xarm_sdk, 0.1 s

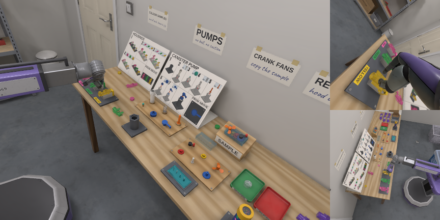R 656 -164 81, 29 -9 -95, 31 95 0, 3, tips 15 32 122, 15 64 122, 6 36 86, -9 31 79, -18 32 70. Base. Camera -7 -951 745, 69 35 -63, 52 -85 10
arm.set_servo_cartesian([655.6, -164.0, 80.5, -180.0, 17.7, 162.2])
arm.set_gripper_position(24)
arm.move_thumb(15.2, 32.5, 122.2)
arm.move_index(15.5, 64.0, 122.5)
arm.move_middle(5.9, 36.2, 86.3)
arm.move_ring(-8.9, 31.4, 78.7)
arm.move_little(-18.4, 32.1, 70.3)
base.move(0.0, 0.0, 0.0)

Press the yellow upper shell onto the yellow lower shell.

arm.set_servo_cartesian([667.4, -165.0, 80.8, -180.1, 17.8, 162.2])
arm.set_gripper_position(0)
arm.move_thumb(15.2, 37.5, 122.2)
arm.move_index(16.5, 59.0, 121.5)
arm.move_middle(5.8, 36.3, 86.5)
arm.move_ring(-9.1, 31.2, 77.4)
arm.move_little(-17.7, 32.9, 70.8)
base.move(0.1, -0.1, 0.0)
